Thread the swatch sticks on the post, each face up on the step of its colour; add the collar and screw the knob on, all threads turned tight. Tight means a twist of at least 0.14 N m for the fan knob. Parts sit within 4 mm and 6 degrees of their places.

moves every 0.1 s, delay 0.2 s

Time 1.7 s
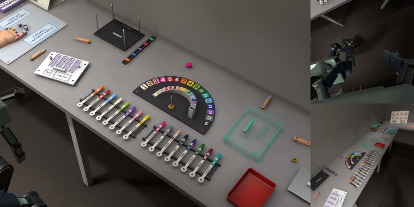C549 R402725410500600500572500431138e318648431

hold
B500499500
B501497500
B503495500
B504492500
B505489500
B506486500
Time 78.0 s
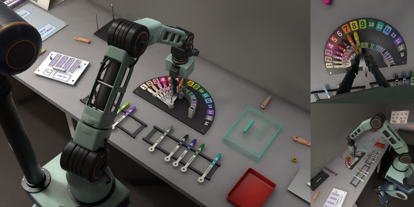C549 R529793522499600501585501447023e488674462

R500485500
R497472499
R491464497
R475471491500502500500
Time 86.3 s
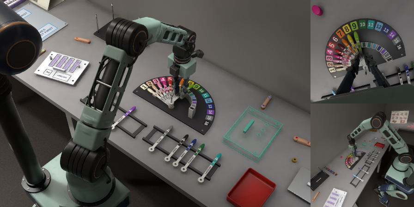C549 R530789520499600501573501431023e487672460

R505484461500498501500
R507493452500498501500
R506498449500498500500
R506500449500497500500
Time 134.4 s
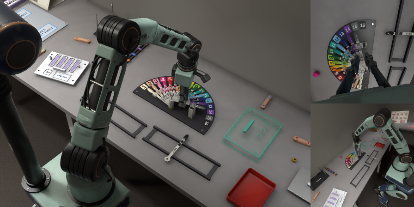C549 R533788507499600501467500406023e482668457

R499484497500497500500
R498478490500492500500
R497479484500488500500
R496488480500485500500
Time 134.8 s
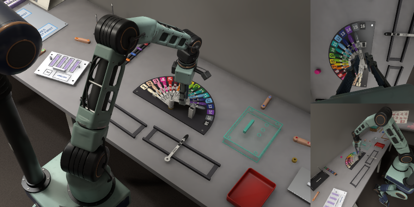C549 R533783506499600501470501405023e481666456

R495496477499483500500
R496499476499482500500
R496499477500482500500
R496500476500483500500
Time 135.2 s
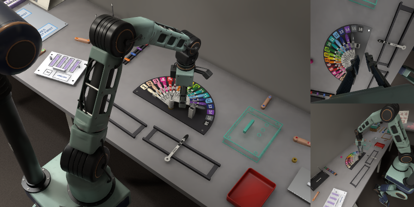C549 R531778496500600501497501400023e479659445

R495500476499482501500
R495500477499482501500
R496501477500483500500
R496501477500483500500
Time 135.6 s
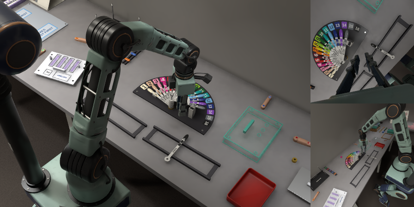C549 R529778485499600500524501403023e478655438

R495502477500482500500
R495503477500482500500
R495503476499482500500
R496504476499482500500
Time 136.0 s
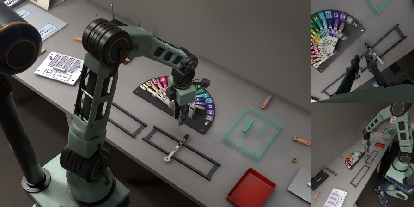C549 R528779476500600501546501411023e477653433

R496507476500483500500
R496510476500483500500
R495514478499484500500
R496520481499485500500
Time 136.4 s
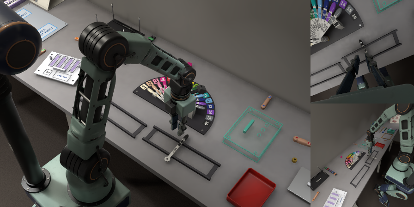C549 R526781466500600501568501427023e476651427

R498521486500489500500
R499517493
R499511499
R500505500
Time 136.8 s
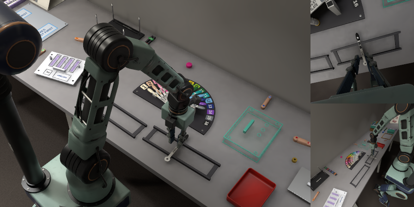C549 R525789459500600501581501441023e479652426

R500501500
R500500500500500500500
hold
R501501500
R501505500e501502506
